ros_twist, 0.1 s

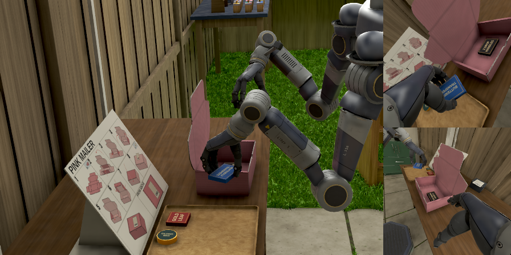R 397 -265 953, -20 38 -90, 78 62 9, 96, tips 15 -12 123, 21 106 124, 4 107 125, -13 107 122, -28 104 102. L 461 197 913, 0 0 -100, -87 49 0, 53, tips 16 -13 125, 21 -81 125, 4 -80 125, -12 -79 122, -27 -77 109. Base. Camera 303 1637 1595, 16 -92 -36, -99 -14 -7

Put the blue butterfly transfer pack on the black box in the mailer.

right_twist: {linear: {x: 0.001, y: -0.003, z: -0.001}, angular: {x: 0.00, y: 0.00, z: 0.00}}
right_gripper: {position: 0.096}
right_thumb: {thumb_x: 0.000, thumb_y: 0.000, thumb_z: 0.000}
right_index: {index_x: 0.000, index_y: 0.000, index_z: 0.000}
right_middle: {middle_x: 0.000, middle_y: 0.000, middle_z: 0.000}
right_ring: {ring_x: 0.000, ring_y: 0.000, ring_z: 0.000}
right_little: {little_x: 0.000, little_y: 0.000, little_z: 0.000}
left_twist: {linear: {x: -0.002, y: -0.208, z: -0.003}, angular: {x: -0.04, y: 0.00, z: 0.40}}
left_gripper: {position: 0.038}
left_thumb: {thumb_x: 0.000, thumb_y: 0.000, thumb_z: 0.000}
left_index: {index_x: 0.000, index_y: 0.000, index_z: 0.000}
left_middle: {middle_x: 0.000, middle_y: 0.000, middle_z: 0.000}
left_ring: {ring_x: 0.000, ring_y: 0.000, ring_z: 0.000}
left_little: {little_x: 0.000, little_y: 0.000, little_z: 0.000}
cmd_vel: {linear: {x: 0.000, y: 0.000}, angular: {z: 0.00}}
